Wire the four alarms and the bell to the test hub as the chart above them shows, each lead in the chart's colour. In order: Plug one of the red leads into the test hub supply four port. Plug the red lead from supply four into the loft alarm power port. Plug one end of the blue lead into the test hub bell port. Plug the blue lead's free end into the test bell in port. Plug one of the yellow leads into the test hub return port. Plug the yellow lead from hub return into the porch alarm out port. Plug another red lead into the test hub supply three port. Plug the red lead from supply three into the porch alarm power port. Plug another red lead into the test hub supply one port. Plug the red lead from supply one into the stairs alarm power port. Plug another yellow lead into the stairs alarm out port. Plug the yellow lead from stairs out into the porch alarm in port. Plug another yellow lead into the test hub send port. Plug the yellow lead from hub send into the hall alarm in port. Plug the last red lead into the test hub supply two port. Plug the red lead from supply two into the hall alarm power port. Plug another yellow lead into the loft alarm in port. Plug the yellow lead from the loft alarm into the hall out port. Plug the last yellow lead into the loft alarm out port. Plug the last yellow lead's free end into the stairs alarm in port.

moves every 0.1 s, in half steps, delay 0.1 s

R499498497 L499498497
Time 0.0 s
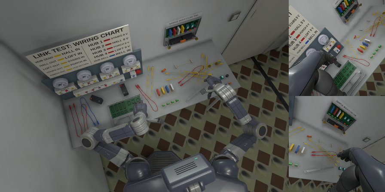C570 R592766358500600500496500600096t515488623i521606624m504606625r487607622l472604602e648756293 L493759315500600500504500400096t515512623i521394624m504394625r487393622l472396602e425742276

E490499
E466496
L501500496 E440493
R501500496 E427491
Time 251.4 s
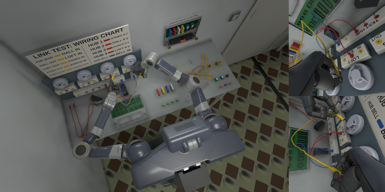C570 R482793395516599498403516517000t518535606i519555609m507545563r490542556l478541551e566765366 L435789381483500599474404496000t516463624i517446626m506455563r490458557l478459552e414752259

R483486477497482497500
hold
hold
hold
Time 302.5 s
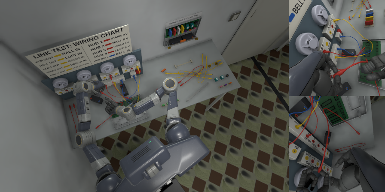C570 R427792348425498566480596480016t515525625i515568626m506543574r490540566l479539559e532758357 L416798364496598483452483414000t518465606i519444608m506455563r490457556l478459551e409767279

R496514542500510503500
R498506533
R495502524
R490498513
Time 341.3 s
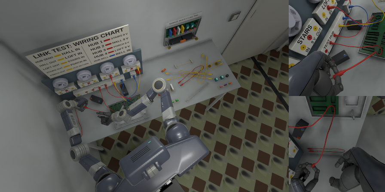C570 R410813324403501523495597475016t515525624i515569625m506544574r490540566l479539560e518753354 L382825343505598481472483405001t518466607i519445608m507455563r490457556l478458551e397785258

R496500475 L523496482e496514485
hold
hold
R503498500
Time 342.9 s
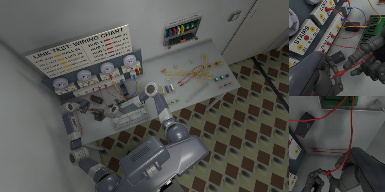C570 R395823337402498522493597476016t515525624i515569625m506544574r490540566l479539560e509758351 L385825341506598480474483405001t518466607i519445608m507455563r490457556l478458551e396787255

R488500506
R493498500
hold
hold
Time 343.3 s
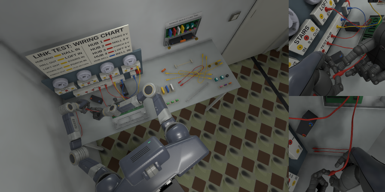C570 R392823339402499522493597476016t515525624i515569625m506544574r490540566l479539560e506757350 L385825341506598480474483405001t518466607i519445608m507455563r490457556l478458551e396787255

hold
Rt500505500i500496500
R503498500
Rt500505500
Rt500505500i500496500
Rt500504500i500496500
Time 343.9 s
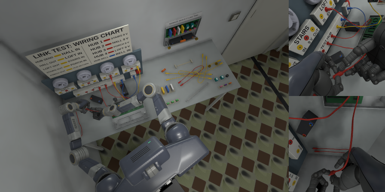C570 R392823339402499522493597476009t515530624i515565625m506544574r490540566l479539560e506756350 L385825341506598480474483405001t518466607i519445608m507455563r490457556l478458551e396787255

Rt500504500i500496500
Rt500504500i501496500
Rt500504500i501496500
Rt499505500i500496500
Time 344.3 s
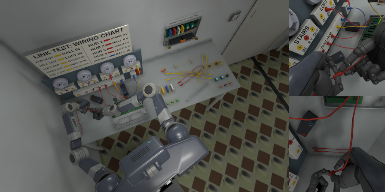C570 R392823339402499522493597476002t515535625i516560625m506544574r490540566l479539560e506756350 L385825341506598480474483405001t518466607i519445608m507455563r490457556l478458551e396787255

Rt500505500i500496500
Rt500505500i500496500
Rt500503499i500498499
Rt500508498i501492498m500500499r500500499l500501498
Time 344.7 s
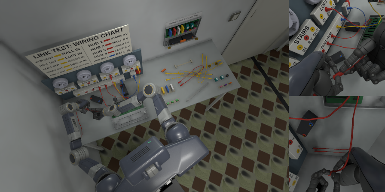C570 R392823339402499522493597476000t515539625i516557626m506544574r490540566l479539560e506757350 L385825341506598480474483405001t518466607i519445608m507455563r490457556l478458551e396787255

Rt501511496i502490497m500500497r500500497l501500497
hold
Rm500500497r500500497l501500497
Rt501510497m500500497r500500497
Rm500500497l500500498
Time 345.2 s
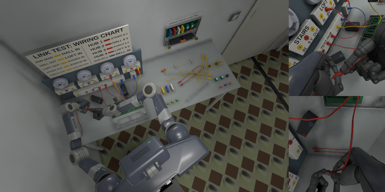C570 R392823339402499522493597476000t515539625i517556626m506544571r490540562l479539556e506757350 L385825341506598480474483405001t518466607i519445608m507455563r490457556l478458551e396787255

Rm500500497r500500497l500500498
Rt500507498i500493498m500500497l500500498
Rt500506498i500494498r500501499l500501499
Rm500500499r499502500
Rm500500501
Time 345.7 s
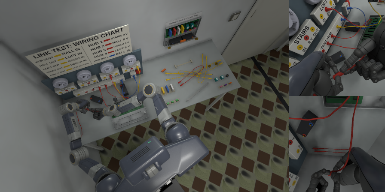C570 R392823339402499522493597476000t515539625i516556626m506544567r491540559l479540554e506756350 L385825341506598480474483405001t518466607i519445608m507455563r490457556l478458551e396787255

Rl500500501
hold
Lt500493497i501507496
Lt501500500i500501500
Lt500502500i500499500
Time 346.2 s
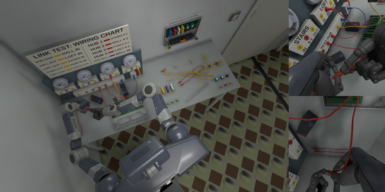C570 R392823339402499522493597476000t515539625i516556626m506544568r490542560l478540554e506757350 L385825341506598480474483405001t518466607i519445609m507455563r490457556l478458551e396787255

Lt500503500i500497500
Lt500504501i500496500
Lt500507500i499489499m500501503r500501502l500501501
Lt499507499m500501507r500503503l501502505
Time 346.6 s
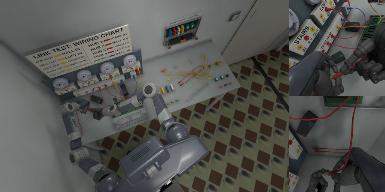C570 R392823339402499522493597476000t515539625i516557626m506544568r490542560l478540555e506756350 L385825341506598480474483405007t518470607i519442609m507455563r490457556l478458551e396787255

Lt499504499i499493499m500502507r500502506l500501503
Lt499499500i499498500m500501507r500501504l501502505
Lm499500505r500500503l500500503
L500496497r500500502l500500503
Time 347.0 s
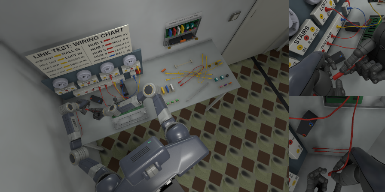C570 R392823339402499522493597476000t515539625i516557626m506544568r490542560l478540555e506756350 L385825341506598480474483405014t517474607i518433608m507457571r490460561l478460556e396787255

L496490499r500500502l500500502
L488478503m500500501r500500502
L478462506r500500502
R512498501499502502500 L489456512502502501500r500500502l501500501
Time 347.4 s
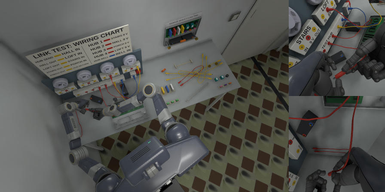C570 R392823339402499522493597476000t515539625i516557626m506544568r490542560l478540555e506756350 L383823341506598480474483405013t517473607i517433608m506457574r490460563l478460558e396785256

R526498502499506502500 L516460519502504501500r500500502
R551496505500512500500 L549472524500508503500
R578492509500520500500 L582486534501510506500l500501501
R598490513500526500500 L601500538502512507500
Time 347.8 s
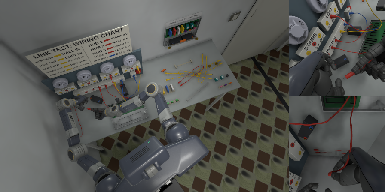C570 R398823340404499527492597476000t515539625i516557626m506544568r490542560l478540555e512759352 L385815346505598481471483406013t517473607i517433608m506457574r490460566l479460559e396780261

R605488513500528500500 L607502537502514507500e527506530
R605488513500530500500t501507498 L605502536502514504500e529498534
R605490513499530502500t501508498i501493498 L604502538502512504500e534498538
R604490515499530502500t501509497i501492497m500500499r500500499l500501499 L601502538504512505500e537498540
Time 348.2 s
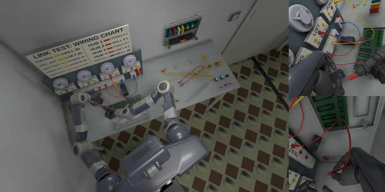C570 R423820344413499548487597478000t515539625i516557626m506544568r490542560l478540555e534766356 L411815355498598482461483409013t517473607i517433608m506457574r490460566l478461560e404782269

R602492517498530499500t501510497i501491497m500500498 L596500535504512505500e540496540
R596492525498530499500m500500497r500501498l500501498 L581500528502510504500e536492535
R588492539500532500500r500501498 L557500517502508501500
R581490553500532500500r500501498 L531500508502504501500
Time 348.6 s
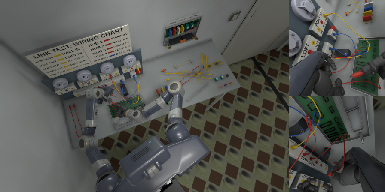C570 R446818350425500567482596480000t515540625i516557626m506544565r490542558l478541553e550769355 L430816363493598484455482413013t517473607i517433608m506457574r490460566l478461560e411781276

R571490565501532498500
R568490573500532497500 L500498497
R565490576498532499500
R565490576500534500500 L500498497
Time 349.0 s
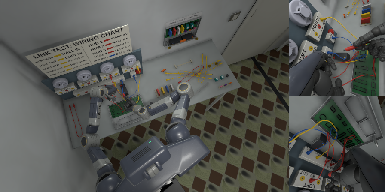C570 R462816366444501583479596484000t515540625i516557626m506544565r490543557l478541552e563765353 L432816364492598484454483413013t517473607i517433608m506457574r490460566l478461560e412780276

R567490575500532500500t501507498i501493498
R558490573500528500500t501506498i501494498m500500501r500499501l501500501
R541494573500524500500m500500502r500499502l501499501
R516500569500516500500l501499502
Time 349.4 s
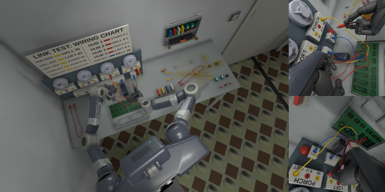C570 R477815384464501593476596489000t515539625i516557626m506544565r490542558l478541553e570762350 L432816364492598484454483413013t517473607i517433608m506457574r490460566l478461560e412780277

R493504567m500500502r500500502
R479508562
R476508559
R480506547t501508498i501493498
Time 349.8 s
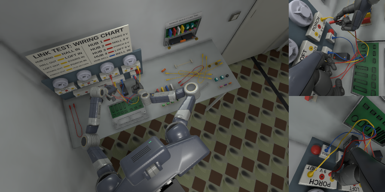C570 R475816399468501595475596491000t515539625i516557626m506544567r490542560l479540554e565762352 L432816364492598484454483413013t517473607i517433608m506457574r490460566l478461560e412780277

R486502532i501492498m500500499r500500499
R494500515i501493498l500500499
R498500503t501506498i501494498
Rm500500501l501500500
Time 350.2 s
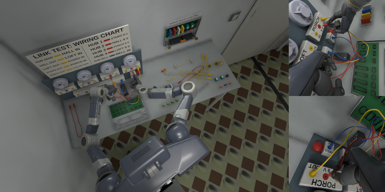C570 R472817406468501595475596491000t515539625i516557626m507544567r490542559l478540554e563762353 L432816364492598484454483413013t517473607i517433608m506457574r490460566l478461560e412781276

Rr500500501l500500501
hold
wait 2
R496498495 L498498496
L496498495
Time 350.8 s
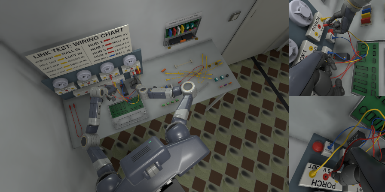C570 R472817406468501595475596490000t515539625i516557626m507544568r490542560l478540555e563762353 L432816364492598484454483413013t517473607i517433608m506457574r490460566l478461560e412781276

hold
hold
hold
R499500502498502499500
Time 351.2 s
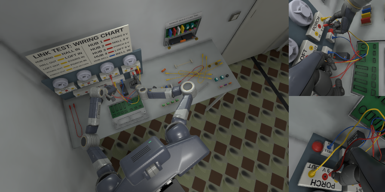C570 R472817406468501595475596490000t515539625i516557626m507544568r490542560l478540555e563762353 L432816364492598484454483413013t517473607i517433608m506457574r490460566l478461560e412781276

R495502506497504500500
R493498512497506500500
R491496516496506499500
R492494514497504498500
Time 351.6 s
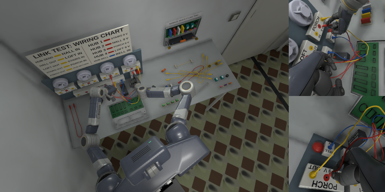C570 R471818409472504596475596489000t515539625i516557626m507544568r490542560l478540555e560761354 L432816364492598484454483413013t517473607i517433608m506457574r490460566l478461560e412781276

R494496511498502499500
R496496509
R497496508
R496498505
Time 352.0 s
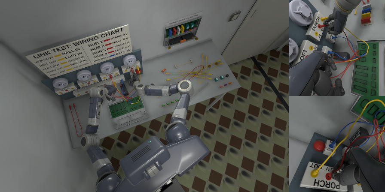C570 R470817412473505596475596488000t515539625i516557626m507544568r490542560l478540555e558760355 L432816364492598484454483413013t517473607i517433608m506457574r490460566l478461560e412781276

R498498503
hold
Rt500507498i501492498l501500500
Rt500508498m500500499
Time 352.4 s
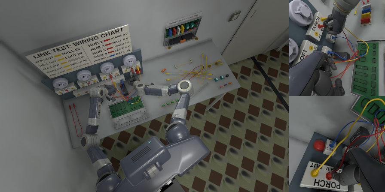C570 R470817412473505596475596488000t515540625i516557626m507544568r490542560l478540555e557760355 L432816364492598484454483413013t517473607i517433608m506457574r490460566l478461560e412781276

Rt501509497i502491497r500500499l501500499
R499498502t501510497i502490497m500500498r500500498l500501498
R499498504m500500498r500501497
R498498506m500500497l500501498
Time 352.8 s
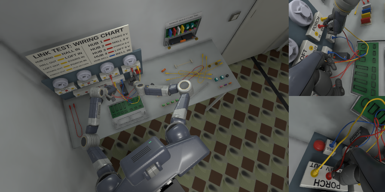C570 R470818412473505596475596488000t515540625i516557626m507544566r490542559l479541553e557760355 L432816364492598484454483413013t517473607i517433608m506457574r490460566l478461560e412781276

R497498510
R494496515
R494496518
R493496522
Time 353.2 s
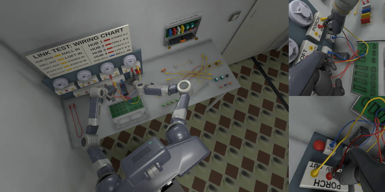C570 R469818413473505596475596488000t515541624i516558626m507544564r490543557l478541552e556760355 L432816363492599485454483413013t517473607i517433608m506457574r490460566l478461560e412780276

R494496525
R494496525
R495496526
hold
